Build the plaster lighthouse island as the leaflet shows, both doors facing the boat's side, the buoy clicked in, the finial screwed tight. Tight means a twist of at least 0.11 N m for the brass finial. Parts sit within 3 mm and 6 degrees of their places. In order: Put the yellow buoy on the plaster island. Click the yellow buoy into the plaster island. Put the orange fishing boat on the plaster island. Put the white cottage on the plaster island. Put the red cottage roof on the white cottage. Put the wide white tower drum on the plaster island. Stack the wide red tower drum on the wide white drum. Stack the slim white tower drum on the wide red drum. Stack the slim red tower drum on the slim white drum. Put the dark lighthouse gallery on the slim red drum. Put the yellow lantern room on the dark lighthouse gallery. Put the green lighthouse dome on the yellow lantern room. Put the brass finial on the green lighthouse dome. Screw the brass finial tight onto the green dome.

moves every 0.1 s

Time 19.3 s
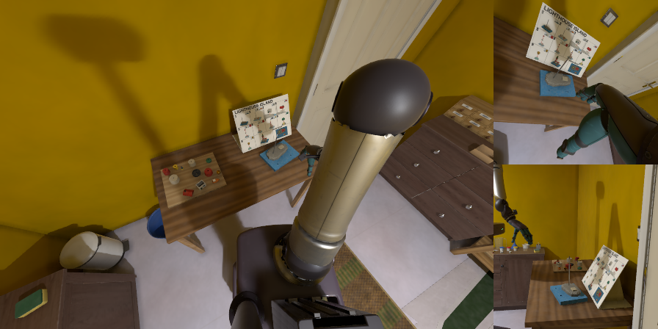C557 R570660358500600500494500600096t515488623i521606624m504606625r487607622l472604602e546534293

R501501499
B504502500
B513505500
R501501500 B526511500
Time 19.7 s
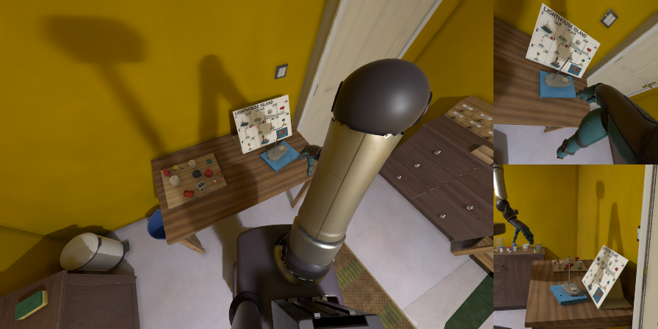C556 R569660359500600500494500600096t515488623i521606624m504606625r487607622l472604602e546534293

B539516500
B549520500
B555522500
B559524500
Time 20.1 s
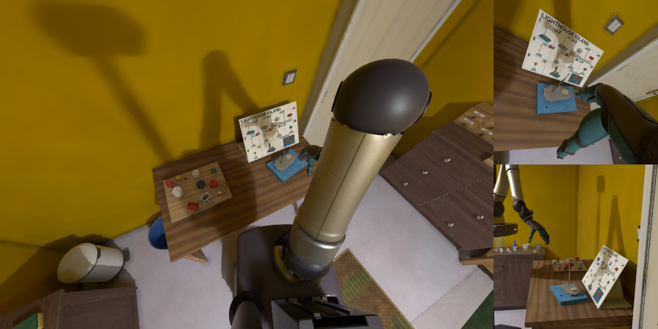C557 R571660357501600500494500600096t515488623i521606624m504606625r487607622l472604602e550534288

B558524500
B552521499
B544518500
B536515500
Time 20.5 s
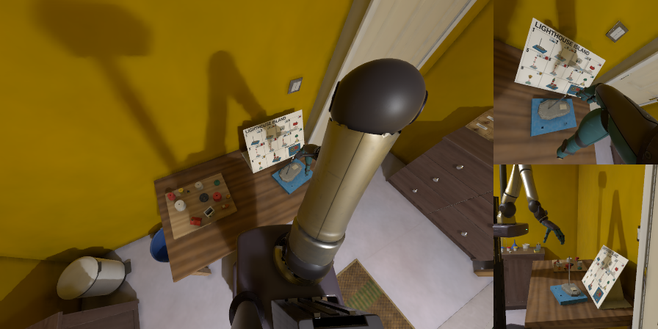C556 R566661360500600500494500600096t515488623i521606624m504606625r487607622l472604602e544534293

B524510500
B510504500
hold
hold
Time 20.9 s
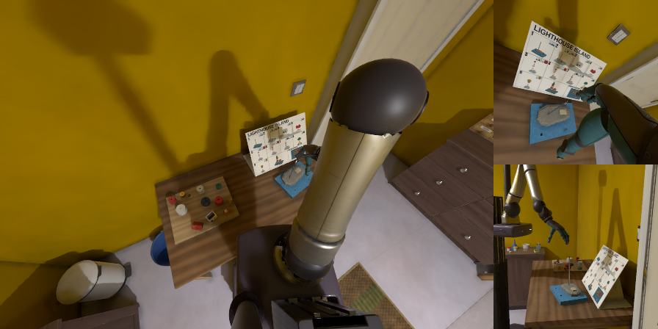C556 R566660360500600500494500600096t515488623i521606624m504606625r487607622l472604602e542534296

hold
hold
hold
hold
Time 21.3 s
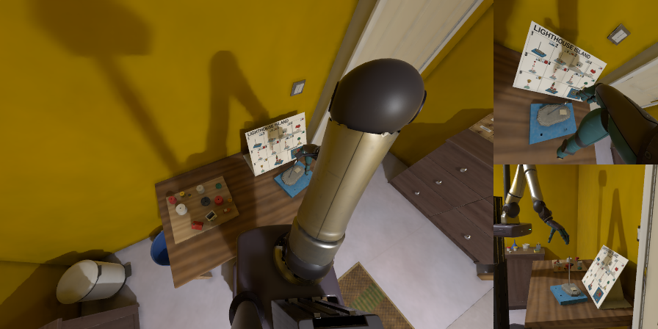C556 R566661361500600500494500600096t515488623i521606624m504606625r487607622l472604602e542535296

hold
hold
Rr500499500
Ri501500500m501500500r500482501l500495503
Ri502500500r501452490l503467506
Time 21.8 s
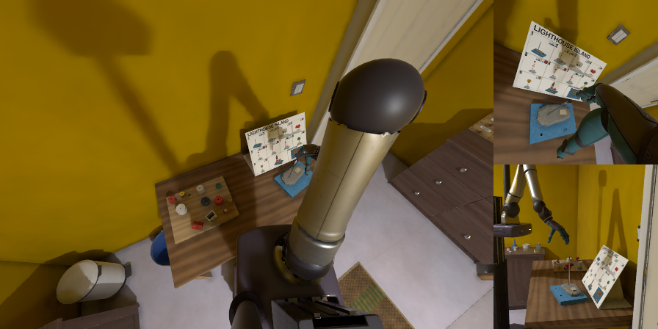C556 R566661361500600500494500600096t515488623i521606624m504606625r487605622l472604602e542535297

Ri502500500m502500500r502438461l507440489
Rr502458450l507444460
Rr501484463l502472455
Rr501498481
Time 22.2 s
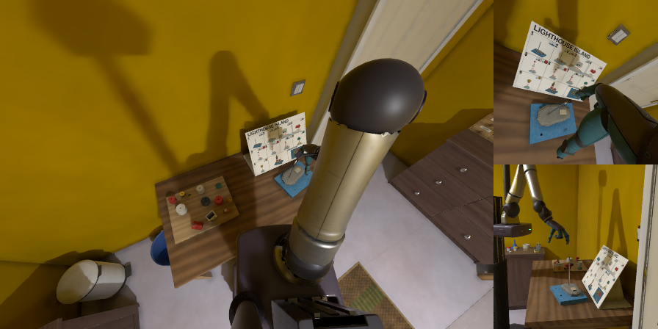C556 R566661361500600500494500600096t515488623i523606624m506606625r490541574l479538571e542535297

Rl501500492
R499500499t500504501i500494501m500495500r500500495l501500496
R489500499500499500500t500512501i500485501m500488500
R476501498499499500500t500512501i501486501m500488500
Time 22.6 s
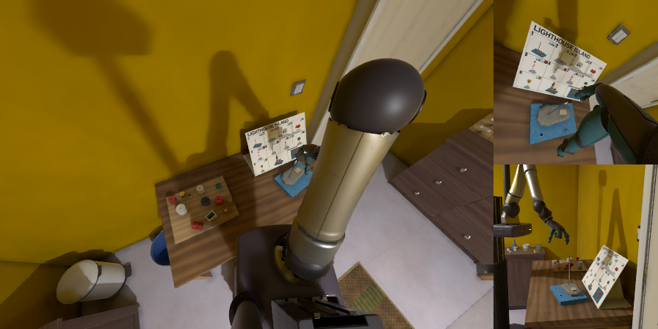C556 R566661361500600500494500600091t515493624i523598626m506601625r490540566l479539561e542535297

R458503497499498500500t500513500i501489500m500488500
R443506497498497501500t500512500i500489500m500488500
R433509496498496501500t500513500i500489500m500488500
R428512496498496501500t500513500i500489500m500488500
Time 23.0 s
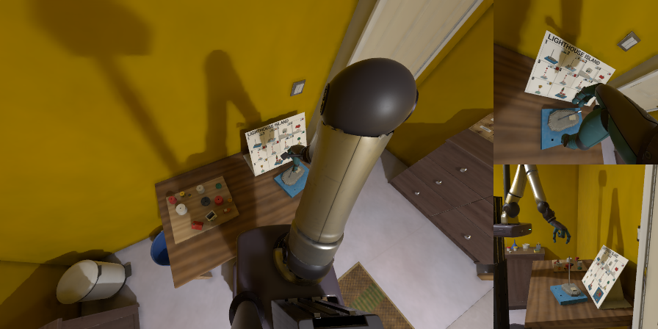C556 R553662361500600499492501600063t515507624i524584626m506587625r490540566l479539560e537534295

R427514495498495500500t500511500i500489500m500488500
R427515495498495500500t500509500i500494500m500495500
R428516495498495500500t500502500i500496500m500495500
R428518495499495501500t500502500m500497500
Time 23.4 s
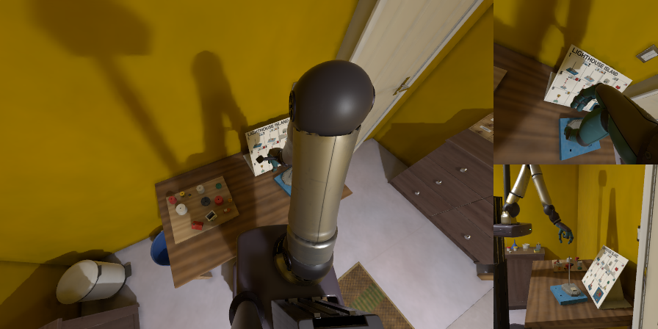C556 R530666359500600496487504599038t515520624i524572626m506575625r490540566l479539560e526535297

R428519495499495501500t500504499i500496499m500496499l500500499e441516504
R428521495499495501500t500502500i500500499m500499500e439519502
R429522496500495500500i500501500e438522498
R430524495500495500500e441525496
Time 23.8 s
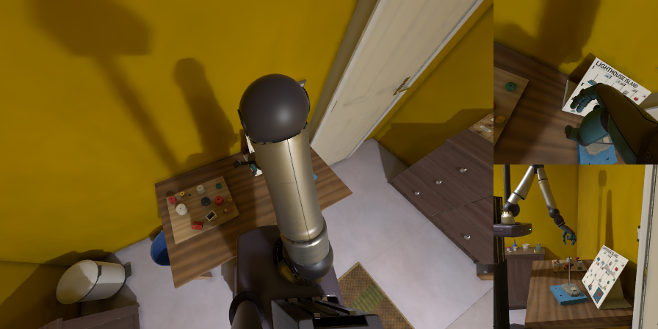C556 R505674358499600494481505598034t515523624i524571625m506572625r490540566l478539559e508541298

R431525495500495500500e442527493
R431526494500495500500e444529491
R432528494501495500500
R432530494501495501500
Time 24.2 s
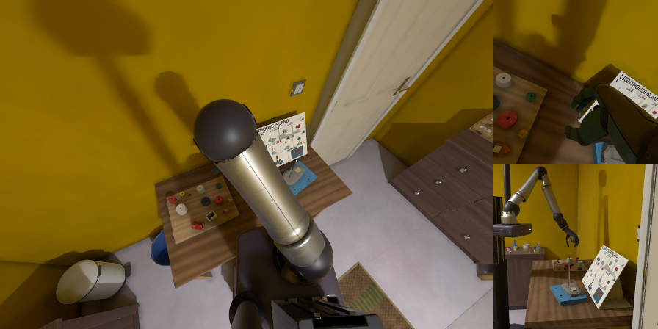C556 R483682357500600494476506597035t515522624i524572625m506572625r490540566l478539559e490550295

R433532493501495501500
R434533493501495501500
R435534493502495500500
R435535493502495500500
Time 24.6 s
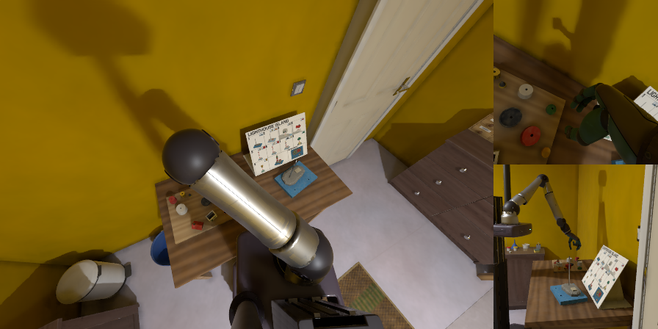C556 R462692355500600495470505595035t515522624i524572625m506572625r490540566l478539559e475561291

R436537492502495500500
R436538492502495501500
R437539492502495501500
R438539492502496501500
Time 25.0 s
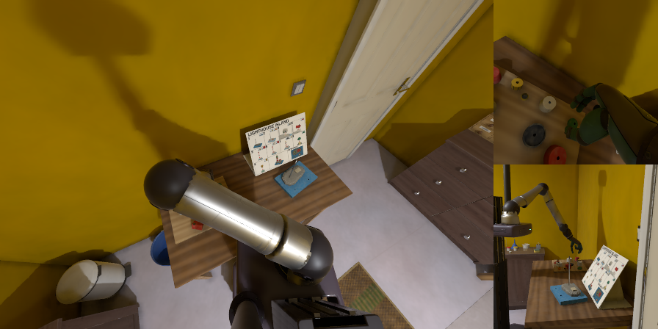C556 R444703353501600497466503594035t515522624i524572625m506572625r490540566l478539559e463576285

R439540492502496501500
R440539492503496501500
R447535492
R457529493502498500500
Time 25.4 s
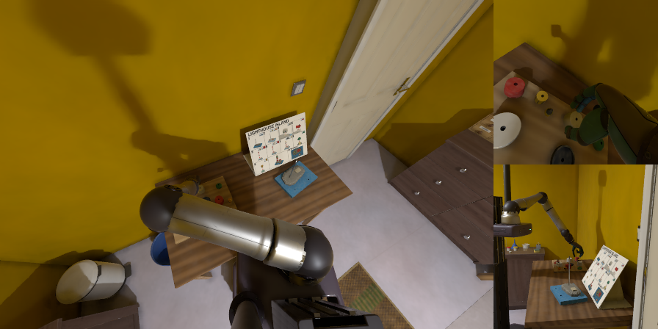C556 R423717351500600499461501592035t515522624i524572625m506572625r490540566l478539559e455593279

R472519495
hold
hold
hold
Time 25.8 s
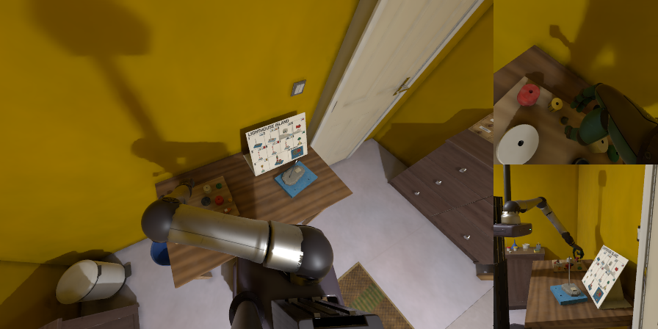C556 R416722350500600500461500592035t515522624i524572625m506572625r490540566l478539559e453601276

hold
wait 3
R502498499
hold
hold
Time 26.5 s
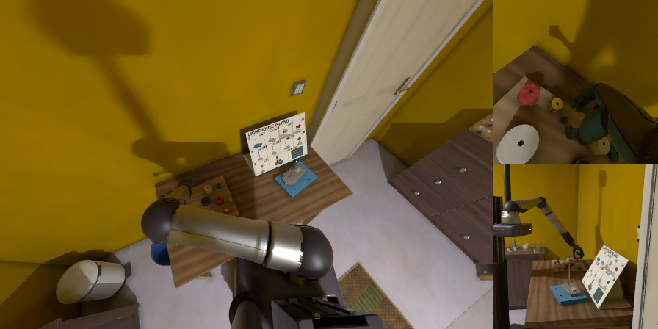C556 R416722350500600500461500592035t515522624i524572625m506572625r490540566l478539559e453601276

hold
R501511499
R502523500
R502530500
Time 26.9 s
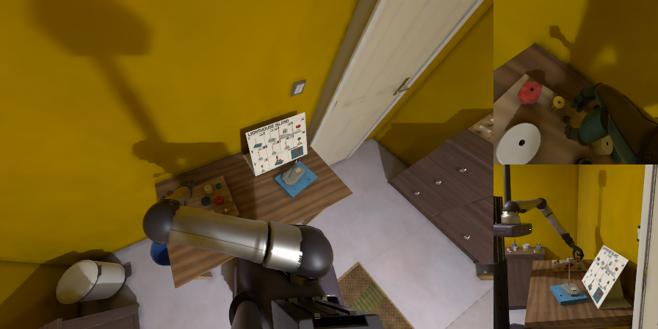C556 R416724350500600500461500592035t515522624i524572625m506572625r490540566l478539559e453603276

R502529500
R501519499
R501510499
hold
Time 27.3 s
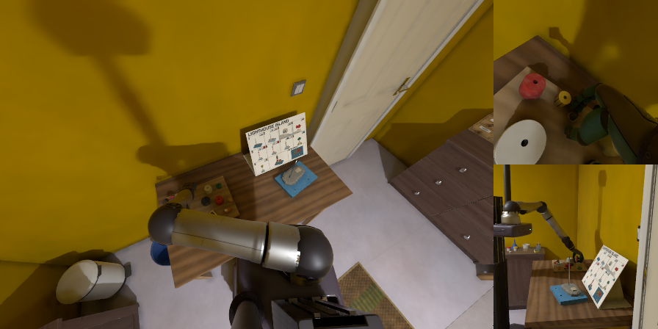C556 R416732350500600500461500592035t515522624i524572625m506572625r490540566l478539559e452610276

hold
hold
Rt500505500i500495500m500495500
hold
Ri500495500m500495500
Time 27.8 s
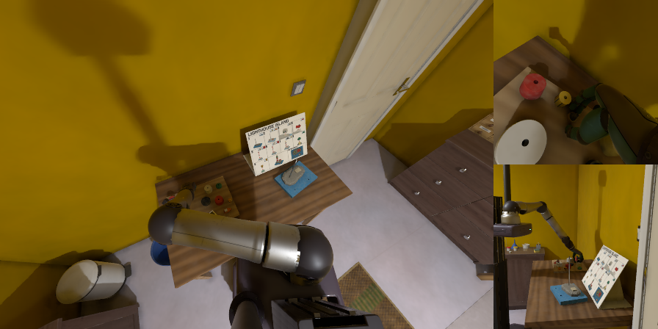C556 R416732350500600500461500592029t515524625i524567625m506567625r490540566l478539559e452610277

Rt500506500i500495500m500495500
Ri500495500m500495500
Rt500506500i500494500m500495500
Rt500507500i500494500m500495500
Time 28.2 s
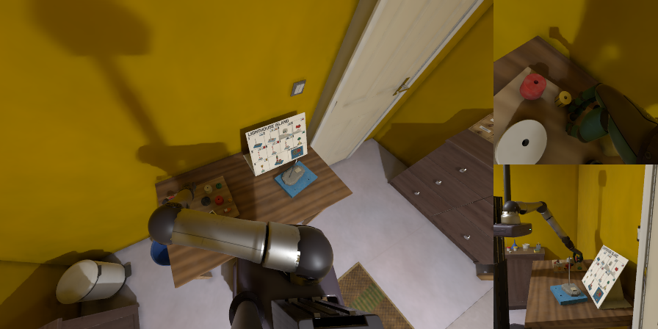C556 R416732350500600500461500592021t514527625i524562626m506562626r490540566l478539559e452610277

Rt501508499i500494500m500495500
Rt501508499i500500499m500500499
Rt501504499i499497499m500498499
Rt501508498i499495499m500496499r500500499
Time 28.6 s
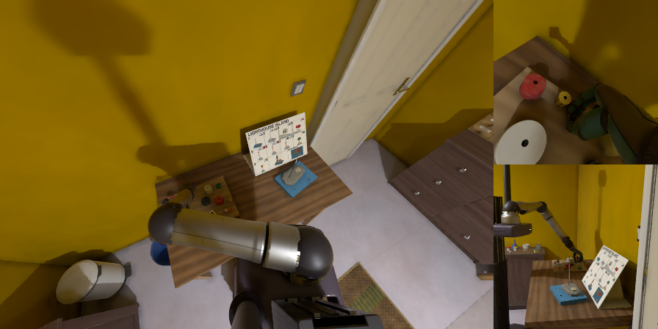C556 R416732350500600500461500592015t515531625i524560626m506561625r490540566l478539559e452610277

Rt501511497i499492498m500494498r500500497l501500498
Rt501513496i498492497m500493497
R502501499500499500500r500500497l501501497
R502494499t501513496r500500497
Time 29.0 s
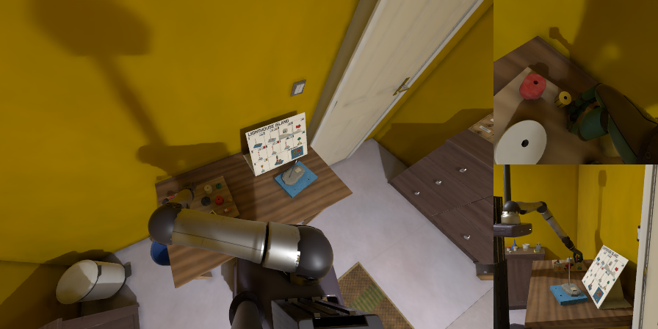C556 R416732350500600500460500592013t515532625i524559625m506559625r490540562l479540556e452610277

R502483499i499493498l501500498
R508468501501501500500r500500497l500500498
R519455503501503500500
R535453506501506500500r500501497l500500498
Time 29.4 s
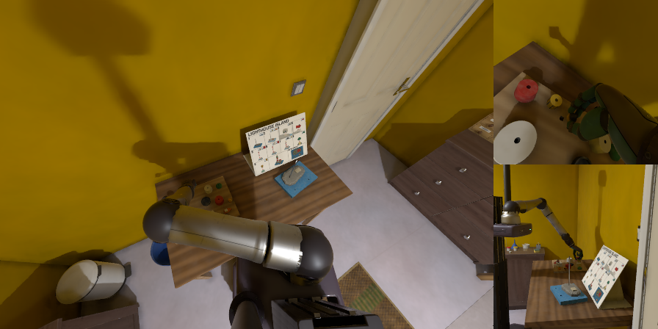C556 R418724350500600501461499592012t514532625i524559626m506559625r490540560l479540554e453603276

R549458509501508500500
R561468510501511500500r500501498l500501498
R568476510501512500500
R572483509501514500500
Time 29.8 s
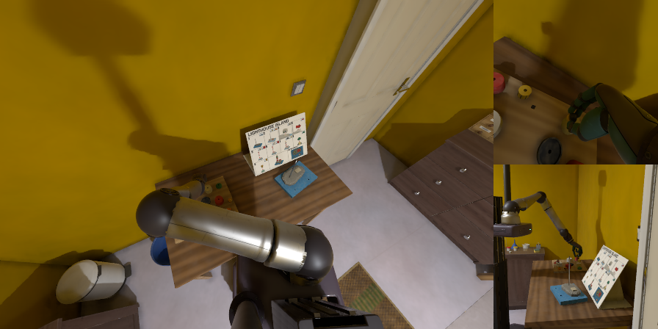C556 R437712354500600502472498596012t514532625i524559626m506559625r490541557l478541552e456590277

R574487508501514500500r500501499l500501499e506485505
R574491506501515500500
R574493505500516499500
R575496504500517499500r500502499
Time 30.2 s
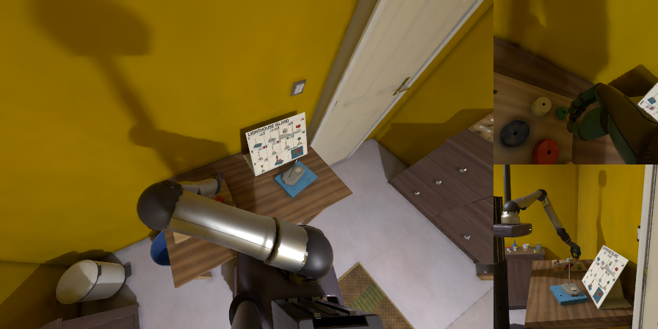C556 R457710356500600503486497599012t514532625i524559626m506559625r490542556l478541551e458586279

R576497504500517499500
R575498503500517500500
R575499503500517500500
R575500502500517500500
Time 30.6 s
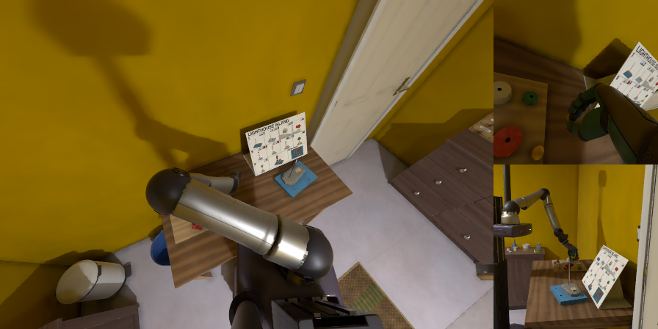C556 R483709358501600502507498600012t514532625i524559626m506559625r490543556l478541551e460584287

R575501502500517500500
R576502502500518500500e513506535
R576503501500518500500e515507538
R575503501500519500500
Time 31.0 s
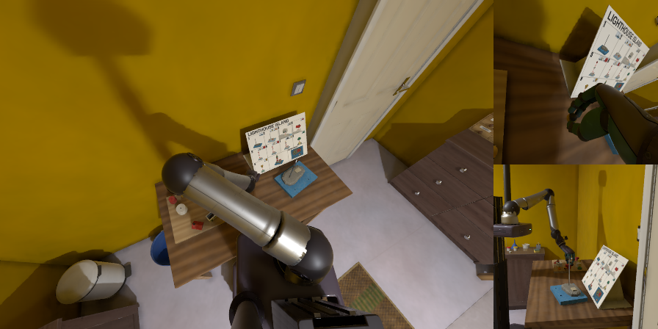C556 R506710359501600502526498597012t514532625i524559626m506559625r490543556l478541551e464585298

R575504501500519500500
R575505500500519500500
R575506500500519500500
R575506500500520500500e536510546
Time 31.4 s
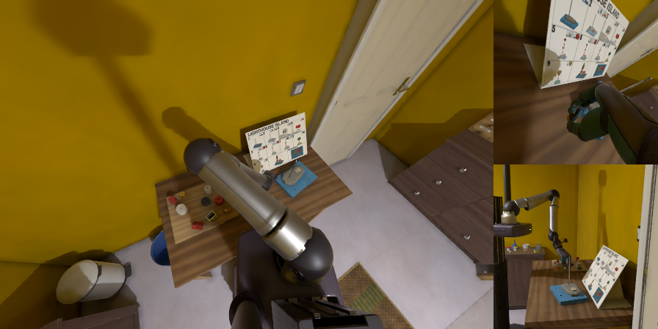C556 R529712360501600501545498589012t514532625i524559626m506559625r490543556l478541551e473588313

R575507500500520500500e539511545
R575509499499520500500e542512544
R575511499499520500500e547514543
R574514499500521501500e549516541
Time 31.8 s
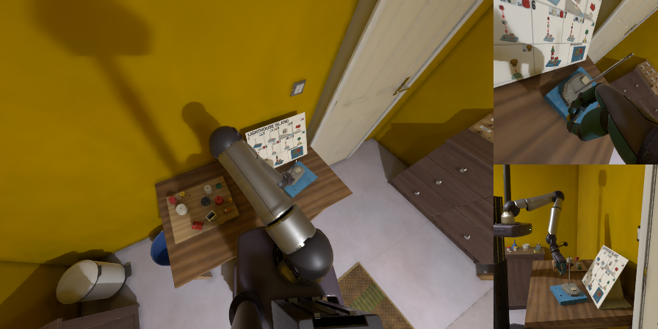C556 R552715360501600500564499577012t514532625i524559626m506559625r490543556l478541551e485591327

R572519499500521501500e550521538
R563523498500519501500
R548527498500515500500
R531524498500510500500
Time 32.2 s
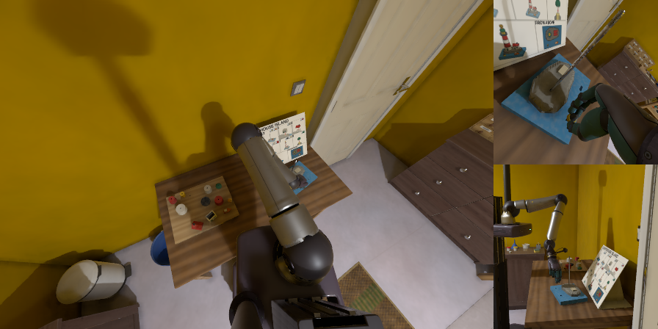C556 R571722360500600500577500563012t514532625i524559626m506559625r490543556l478541551e500598338

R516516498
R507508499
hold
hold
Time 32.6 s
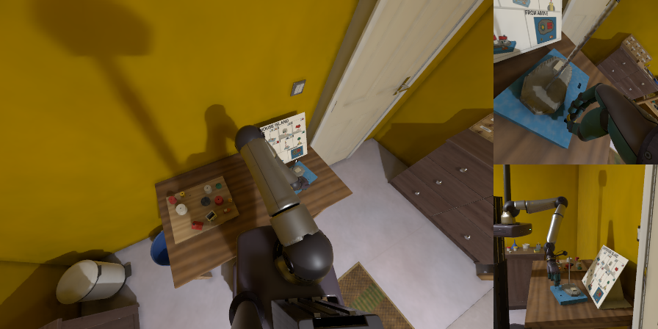C556 R573725360500600500579500561012t514532625i524559626m506559625r490543556l478541551e503602340

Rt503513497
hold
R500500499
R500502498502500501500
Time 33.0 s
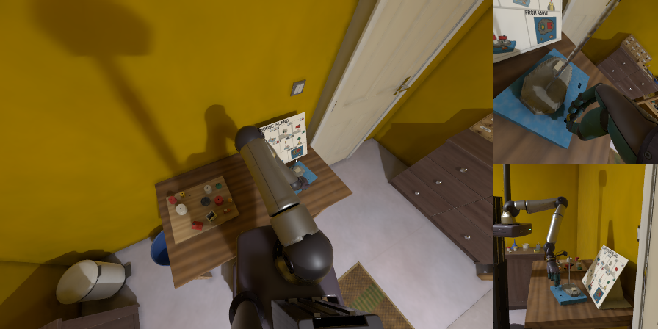C556 R573726360500600500579500561012t515532625i524559626m506559625r490543556l478541551e502602340

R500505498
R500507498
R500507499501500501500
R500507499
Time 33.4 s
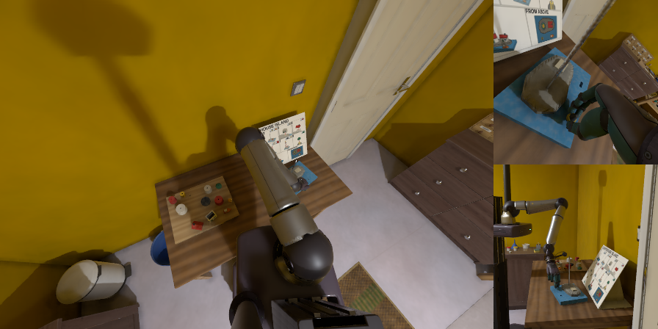C556 R573728360499600502579499561012t515532625i524559626m506559625r490543556l478541551e503604341

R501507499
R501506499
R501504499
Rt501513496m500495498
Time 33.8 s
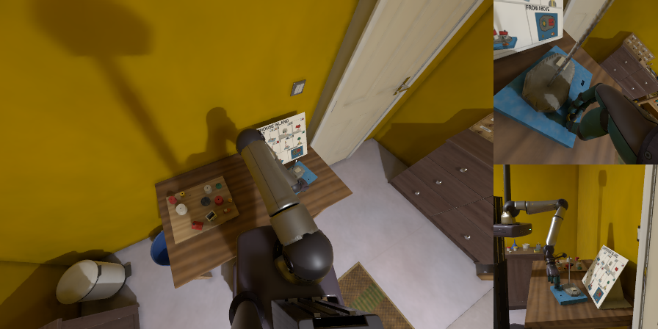C556 R573729360499600502579500561012t515532625i524559626m506559625r490543556l478541551e503606341

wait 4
R501501499
hold
hold
Rt501510497i499495498m499496498
Rt500503499i500498499m500499499
Rt500499500i500501500m500501500
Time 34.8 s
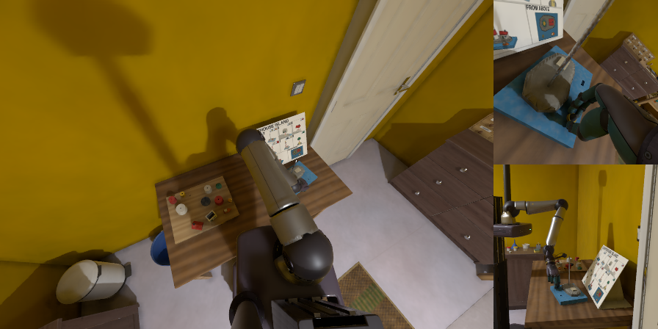C556 R573730360499600502579500561014t515531625i525559625m506560625r490543556l478541551e503606341

Rt500497500i500503500m501503500
Rt500495500i500505500m500505500
Rt500495500i500508500m500507500r500498504l500499501
Rt500495500i499505500m500504500l501498505
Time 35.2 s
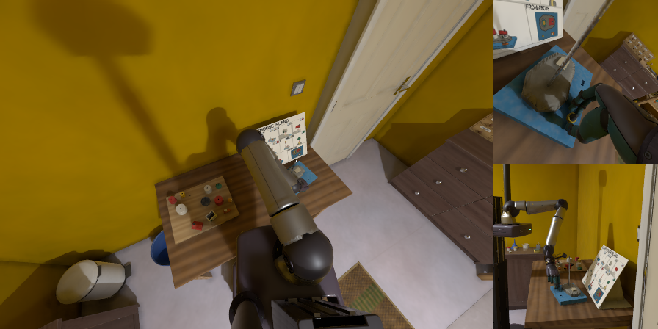C556 R573730360499600502579500561024t515527625i524566626m506566625r490542558l478541552e503607341

Rr500498507l501499504
Rr500500504l500499503
R500498499r500500504l500500502
R500496499499500499500
